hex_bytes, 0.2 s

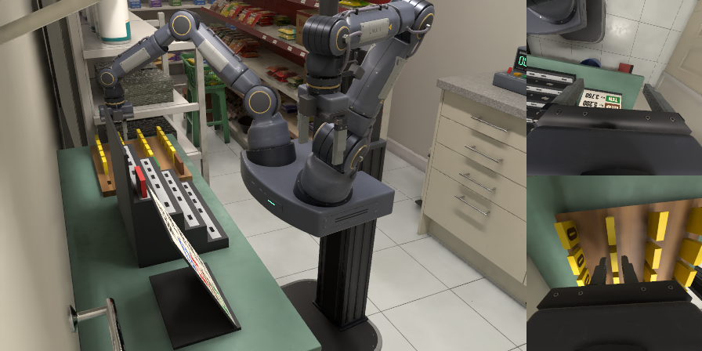R -507 653 1601, 0 100 0, 92 0 39, 26. L 116 393 912, 0 100 0, 49 0 -87, 110. Base. Camera 724, 0 45 89, 100 0 0

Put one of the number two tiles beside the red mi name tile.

7FF802807800800800FFF800800800800800800000800800800
